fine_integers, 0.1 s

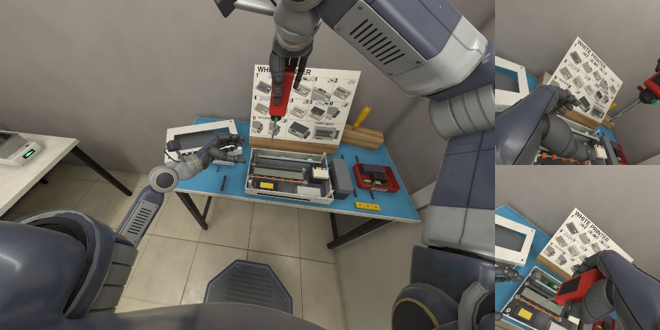R 486 -2 1219, -3 -2 -100, 100 0 -3, 36, tips 14 20 124, 21 71 125, 4 72 125, -12 72 122, -28 67 109. L 456 86 1042, 19 -97 -15, -98 -19 1, 77, tips 15 -1 126, 21 -93 126, 4 -93 125, -12 -92 122, -27 -91 109. Base. Camera 106 13 1431, 60 9 -80, 15 -99 0
48562,-172,121938,-22192,-22176,538,3627,1440,2012,12447,2111,7118,12540,398,7161,12518,-1240,7153,12185,-2778,6717,10938,45563,8623,104199,14762,-12083,12558,7694,1517,-88,12583,2078,-9268,12637,370,-9296,12544,-1234,-9186,12176,-2704,-9085,10860,0,0,0

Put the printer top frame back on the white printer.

48844,-234,122672,-22216,-22177,518,2142,1516,4833,11647,2017,5501,12119,429,6149,12168,-1250,6760,12110,-2770,6703,10936,47248,12082,102680,16738,-13179,11204,7234,1518,-418,12493,2078,-9268,12537,372,-8931,12515,-1236,-8989,12150,-2757,-9194,10888,1,-6,1
